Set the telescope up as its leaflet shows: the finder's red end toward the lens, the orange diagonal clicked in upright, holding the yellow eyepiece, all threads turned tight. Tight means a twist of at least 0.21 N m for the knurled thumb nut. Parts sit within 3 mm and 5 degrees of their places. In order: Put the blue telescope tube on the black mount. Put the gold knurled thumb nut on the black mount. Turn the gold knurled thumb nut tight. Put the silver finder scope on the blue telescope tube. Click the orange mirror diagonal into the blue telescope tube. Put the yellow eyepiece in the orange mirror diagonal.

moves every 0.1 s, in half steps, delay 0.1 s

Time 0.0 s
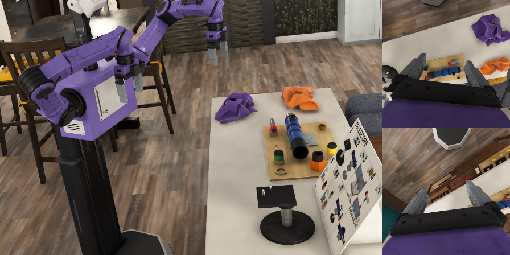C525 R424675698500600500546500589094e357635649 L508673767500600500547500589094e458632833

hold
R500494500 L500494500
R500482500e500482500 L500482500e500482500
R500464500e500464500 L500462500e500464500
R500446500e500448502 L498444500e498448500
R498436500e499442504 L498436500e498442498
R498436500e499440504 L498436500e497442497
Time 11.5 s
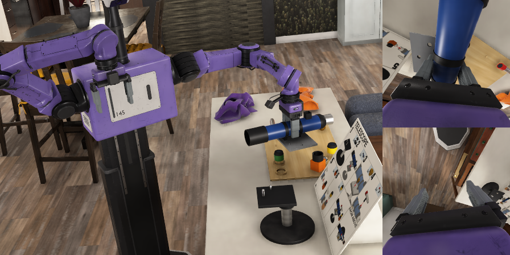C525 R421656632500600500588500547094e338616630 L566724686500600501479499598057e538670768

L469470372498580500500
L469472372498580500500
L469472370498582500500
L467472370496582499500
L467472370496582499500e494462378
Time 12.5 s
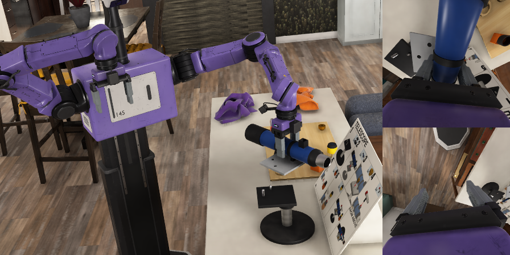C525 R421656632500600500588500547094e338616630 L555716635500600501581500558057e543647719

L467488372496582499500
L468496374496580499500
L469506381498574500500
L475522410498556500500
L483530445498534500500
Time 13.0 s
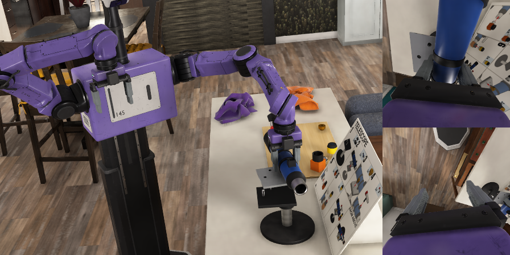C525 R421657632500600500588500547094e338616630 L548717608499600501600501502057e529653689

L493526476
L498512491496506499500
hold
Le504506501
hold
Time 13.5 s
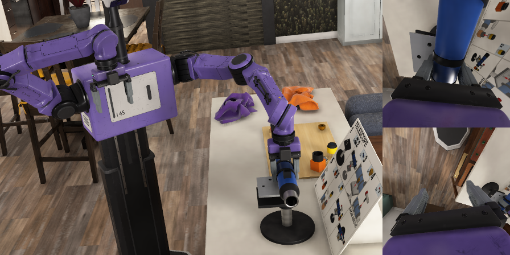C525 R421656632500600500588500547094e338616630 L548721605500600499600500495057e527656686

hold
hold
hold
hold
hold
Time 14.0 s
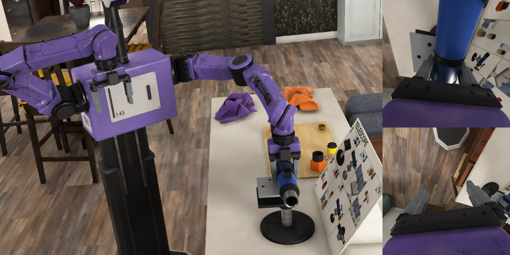C525 R421657632500600500588500547094e338616630 L548721604500600499600500495057e527657686

hold
L498492502
L497492503
hold
hold
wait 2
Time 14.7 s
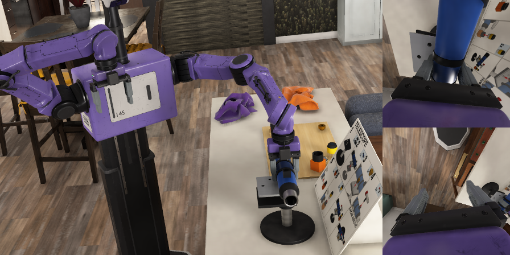C525 R421657632500600500588500547094e338616630 L547720605500600499600500495057e528656687

hold
L498500502502502498500
L498504502
L498508502
L498510502
L498510502
L498510502
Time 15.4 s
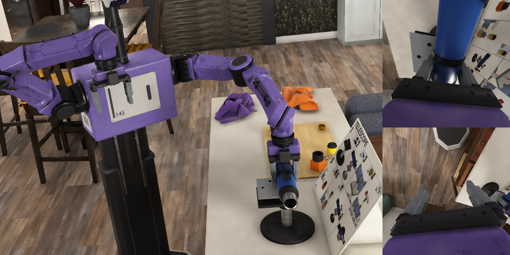C525 R421657632500600500588500547094e338616630 L547723605500600500600500494057e527657686

L500510502
L498510502
L498510502
L498510502
L500510502
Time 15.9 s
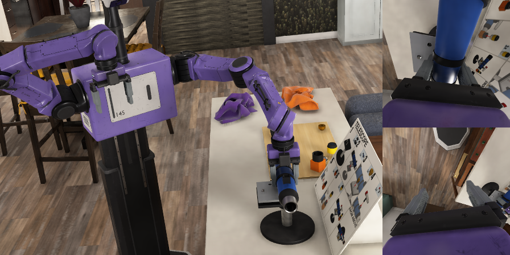C525 R421657632500600500588500547094e338616630 L547726605500600500600500495057e527658686

L500510500
L500510500
L498508500
L500504502
hold
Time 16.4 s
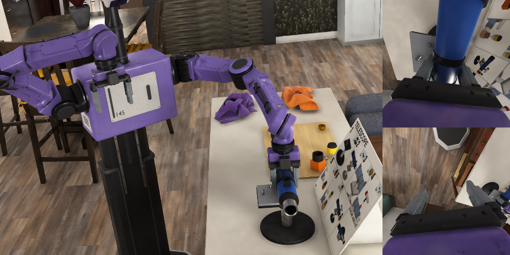C525 R421656632500600500588500547094e338616630 L547728605500600500600500494057e527660685

hold
hold
L500496500500500500500
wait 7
L500500502500500500522
hold
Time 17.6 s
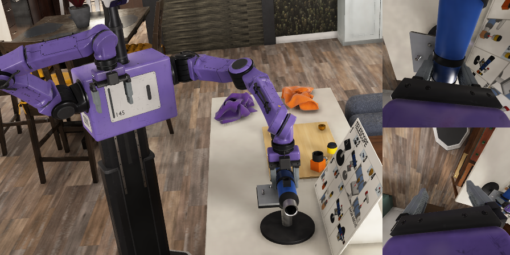C525 R421656632500600500588500547094e338616630 L547728605500600500600500494057e527660685

hold
hold
L500498500
L500480500
L500454502
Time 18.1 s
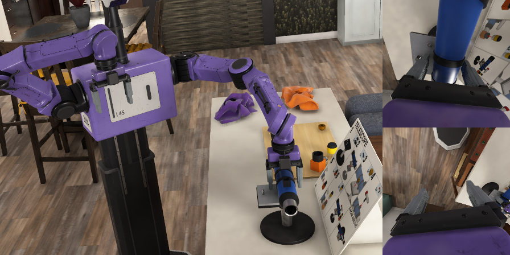C525 R420657632500600500588500547094e338616630 L547727605500600500600500494079e527659685

L499414504
L503384513500500500468
L518388549500496500500e534440552
L539412594502494500500e561450597
L555454633502492500500e577468634
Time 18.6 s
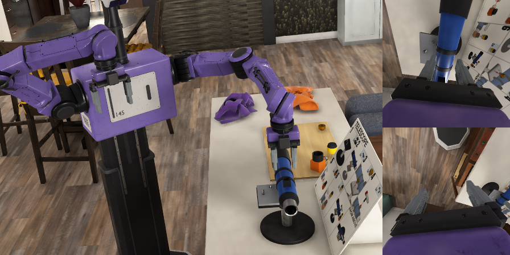C525 R420657632500600500588500547094e338616630 L549710609501600500600499495047e529651689

L563484653502490502500e576486650
L565510660502490502500e564504655
L563522659502490502500
L561532659502490500500
L562536657502490500500
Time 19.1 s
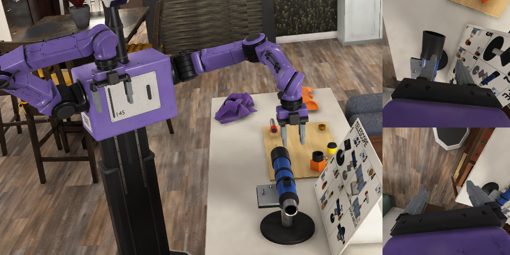C525 R421656632500600500588500547094e338616630 L561708639500600499600500502047e543648718

L561542659502490500500
L563544659502490502500
L564546657502490502500
L562548657502490500500
L560548655502490500500
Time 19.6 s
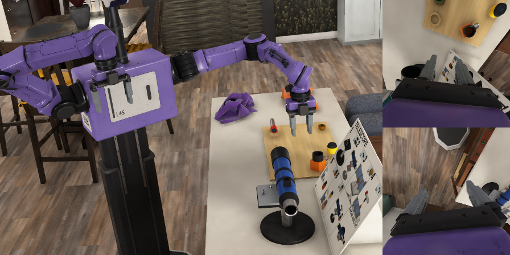C525 R421656632500600500588500547094e338616630 L574716671500600499600500509047e545656747

L562550657502490500500
L562550657502490500500
L564550657502490500500e456554587
L564552657502490500500
L563552659502490498500
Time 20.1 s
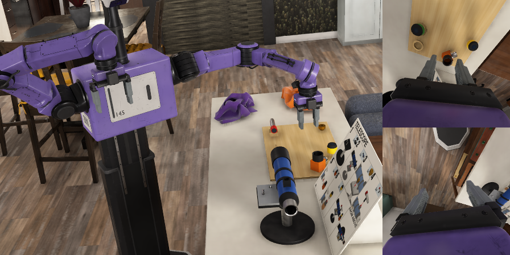C525 R420656632500600500588500547094e338616630 L587727705500600499599501516047e536671772

L562550657502490498500
L562550657502490498500
L562552657502490500500
L564552657502490500500
L562554657502490500500
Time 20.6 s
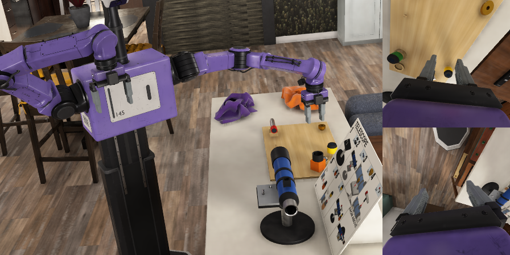C525 R420656632500600500588500547094e338616630 L599737736499600500597501523047e528677781

L562554655502490498500
L558554646500492498500e501516494
L553552630500492498500
L538550596
L525544563
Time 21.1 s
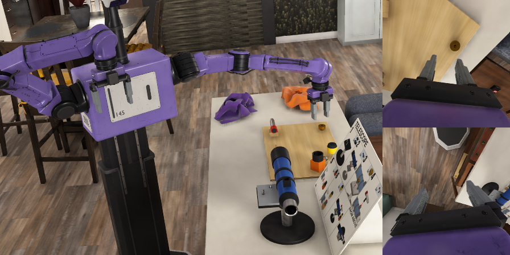C525 R420656632500600500588500547094e338616630 L610748764499600499596501529047e529680779

L514530532503498497500
hold
hold
L500502502
hold
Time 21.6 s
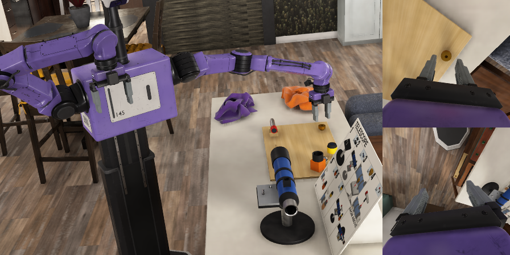C525 R420656632500600500588500547094e338616630 L612752768500600500596500530047e530680778

hold
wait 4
L502500500
L502500498
hold
hold
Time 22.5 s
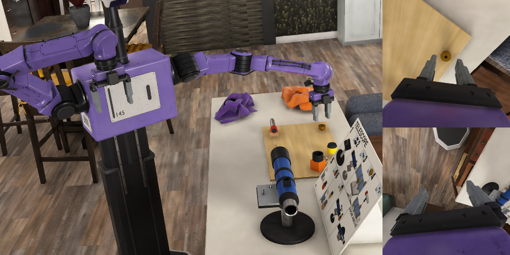C525 R420656632500600500588500547094e338616630 L612752768500600500596500530047e530680778

hold
L500514500
L500530498
L501546496498500502500
L500554498
L500550498e506512481
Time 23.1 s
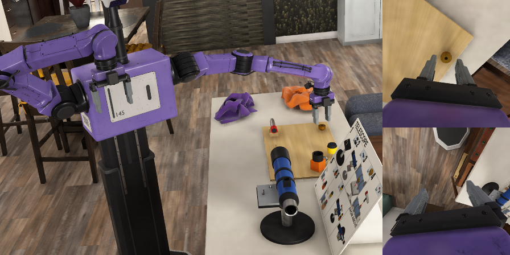C525 R420656632500600500588500547094e338616630 L612756768500600500595500530047e531680776

L500540500
L500524500
hold
hold
hold
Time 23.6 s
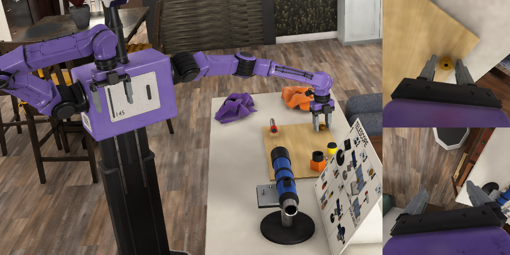C525 R420656632500600500588500547094e338616630 L612763768499600499596501530047e533682773

hold
L500500500500500500460
L500500500500500500460
L500500500500500500462
L500500500
hold
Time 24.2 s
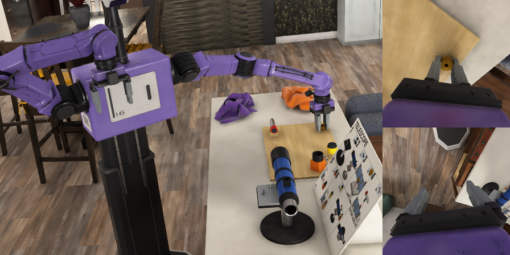C525 R420656632500600500588500547094e338616630 L612763768499600499596501530028e533682773

hold
L500474500
L497448495500498500500
L484418472500492500500
L469400444500482500500e467490548
L452398410502470500500e463494545
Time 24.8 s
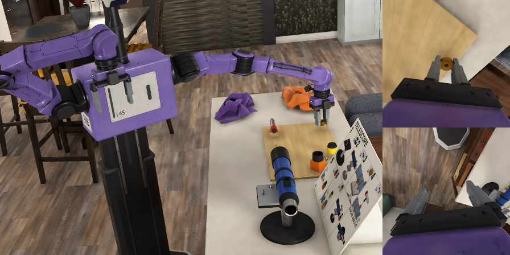C525 R421656632500600500588500547094e338616630 L611755765500600499595501532028e531680776

L438406382502462500500
L428422363500456500500
L424434354500454502500
L420440351500452502500
L419442347500450502500
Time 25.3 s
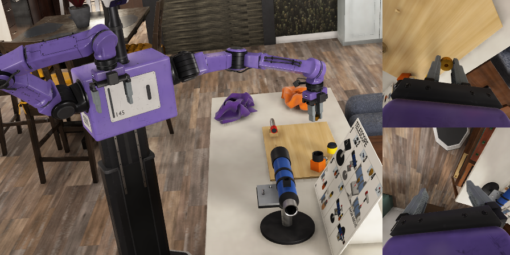C525 R420656632500600500588500547094e338616630 L599738740501600500582499557028e526678783

L417446347500450502500
L417448345498450502500
L417450345498450502500
L417450345498450502500
L417452345500450502500
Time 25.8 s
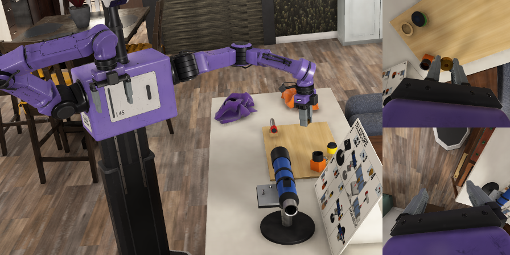C525 R420656632500600500588500547094e338616630 L583727709501600500558499581028e532671778

L417452345500450502500
L417452345500450502500
L417452347498450500500
L417454347498450500500
L417456345498450500500
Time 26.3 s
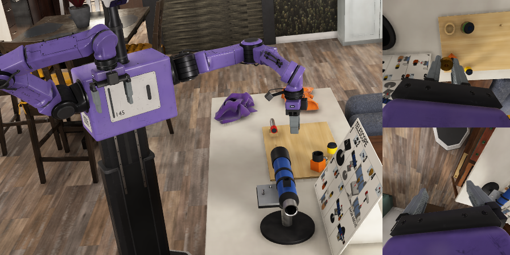C525 R420656632500600500588500547094e338616630 L567718678501600500526499596028e542664760

L417458345498450500500
L418460343498450500500
L418466343498450500500
L418470343498450500500
L418478343498450500500e464460345
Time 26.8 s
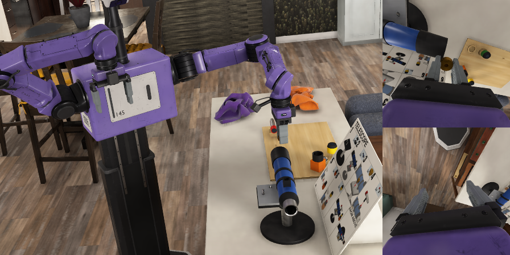C525 R420656632500600500588500547094e338616630 L550710643501600501488499599028e545651727

L418488343498448500500e450470344
L418504343496448499500e439488347
L419524345497450497500e426502353
L431556368497458497500e428526370
L445580396496466499500
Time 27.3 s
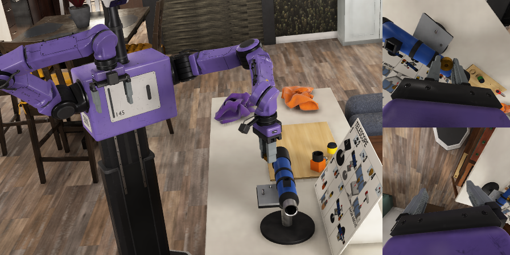C525 R420656632500600500588500547094e338616630 L535710615501600501457499590028e536648701

L467584435
L485570466498488500500
L497544487
L501524496
hold
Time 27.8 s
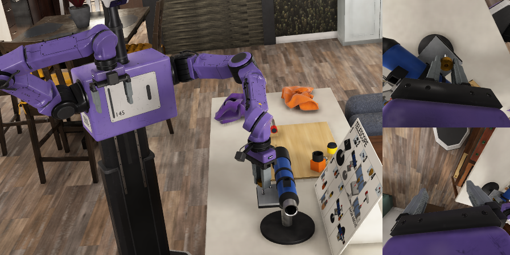C525 R421656632500600500588500547094e338616630 L530724604501600500446500584028e527655686

hold
hold
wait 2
L502500502
L500506502498500500500
L500510502
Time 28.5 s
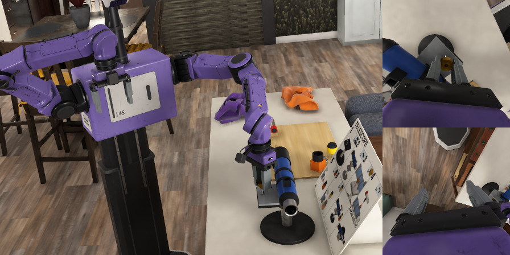C525 R420656632500600500588500547094e338616630 L530725604501600500446500584028e527655686

L500514502
L502514500
L500514500
L500514500
L500514500
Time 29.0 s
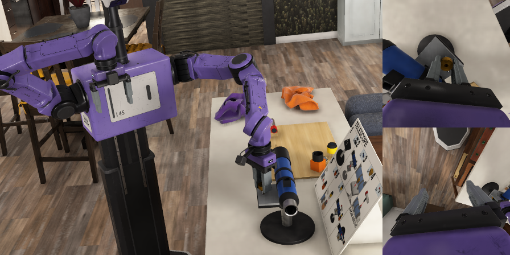C525 R420656632500600500588500547094e338616630 L530728604501600500446501584028e527656686

L500514500
L500510500
hold
L500502500
hold
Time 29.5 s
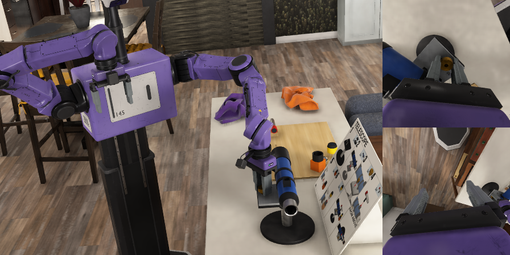C525 R420656632500600500588500547094e338616630 L530730604501600500446501584028e527657686

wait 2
L500500500500548500500e505514503
L500500500500596500500
L500500500500632500500
L500500500500644498500e507524504
L500500500500648498500
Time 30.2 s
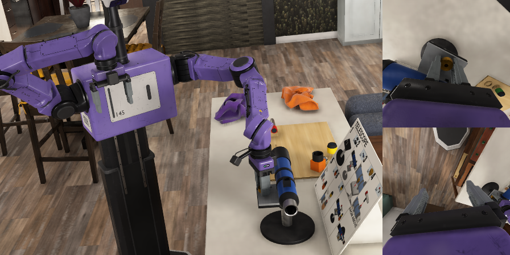C525 R420656632500600500588500547094e338616630 L530730604501600499484501599028e528659687

L500500500500650498500e507528506
L500500500502652498500
L500500500502652498500
Re500500500 L500500502503650497500e502522500
L500500502503650497500
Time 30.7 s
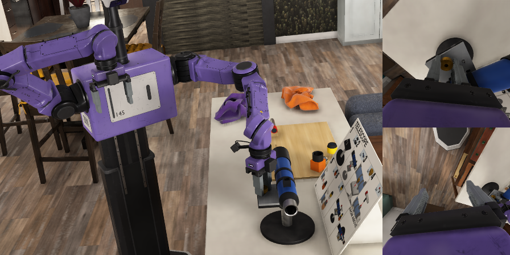C525 R420656632500600500588500547094e338616630 L530730604500600499578501563028e529664687

L500500502503650497500
L500500502503650497500e499524504
L502500502501652496500
L502500502501652496500
L502500500501650496500e500518502
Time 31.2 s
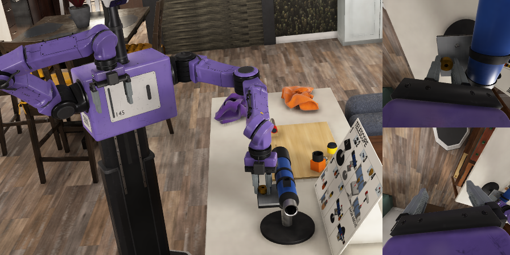C525 R420656632500600500588500547094e338616630 L530730604500600499593500463028e529668688

L502502500501650496500
L502502500501650496500e498522500
L502502500501652496500
L502500500500652498500e499522504
L502500500500650498500
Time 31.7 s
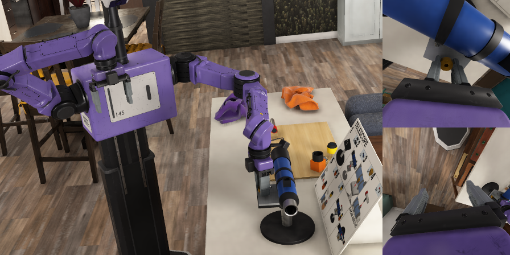C525 R420656632500600500588500547094e338616630 L530730604501600499513499401028e529672688

L502500500500650498500
L502500500500650498500e498516500
L502500500503652497500
L502500500503652497500e494520499
L502500498501650496500
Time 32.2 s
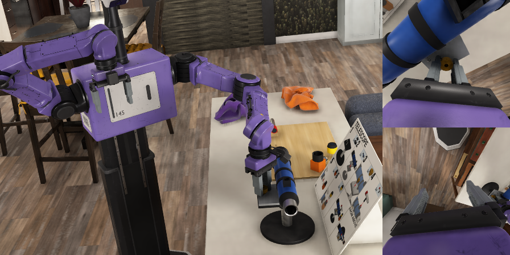C525 R420656632500600500588500547094e338616630 L530730604500600499419500441028e529675688

L502502498501636496500
L500502498500558498500e496508499
L500502498500468498513
L500502498500398500500e500494500
L500502498500366500500
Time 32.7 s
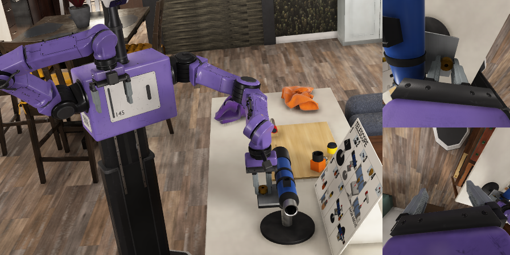C525 R420656632500600500588500547094e338616630 L530731604501600499400500494041e528677688

L500500500498354500500e504486501
L500498502498352500500
L500498502498352500500e504484501
L500500502498352502500
L500500500500352502500e500486498
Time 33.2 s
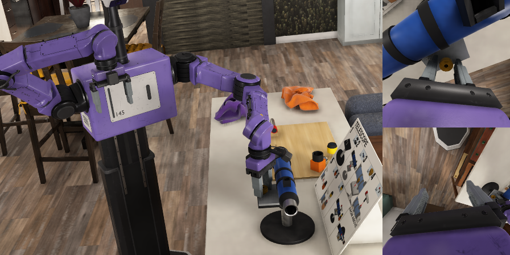C525 R420656632500600500588500547094e338616630 L530731604501600499452500412041e529674688

L500500500500352502500
L500500500500352502500e500488500
L500498500498352502500
L500498500498352502500
L500498500498352502500e502482500
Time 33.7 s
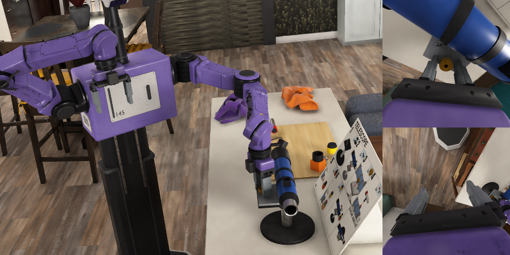C525 R420657632500600500588500547094e338616630 L530731604501600499543499410041e529671688

L500500500500352502500
L500500500500352502500e498484498
L500500500500352502500
L500500500500352502500e498480498
L500498500498352502500e500482500
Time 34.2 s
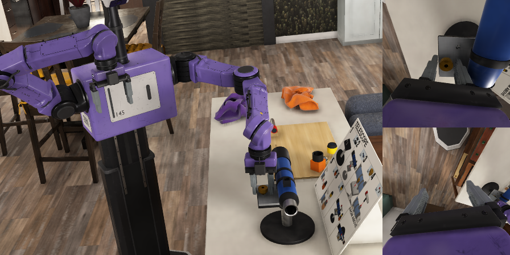C525 R420656632500600500588500547094e338616630 L530731604501600499600499491041e529667688

L500500500498352502500
L500498500498352502500e499484496
L500500502500352502500
L500498500500352502500
L500500500500352502500e495478497
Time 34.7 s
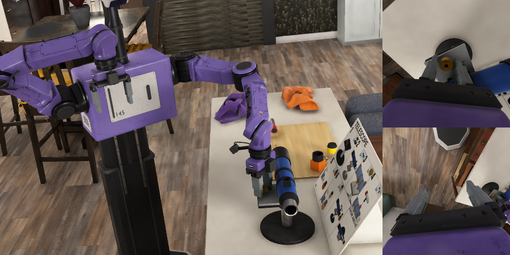C525 R420656632500600500588500547094e338616630 L530731604501600499549500587041e529662687

L500498500498352500500
L500500500498366500460e497484497
L500500500500444500500
L500500500500534500500
L500500500500604500500e507520506
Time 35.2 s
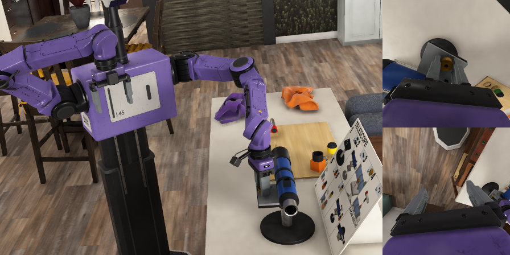C525 R420656632500600500588500547094e338616630 L530731604501600499470501595029e528659686

L500500500500634500500
L500500500502644498500
L500500500502648498500e503524503
L500500500502648498500
L500500500502648498500
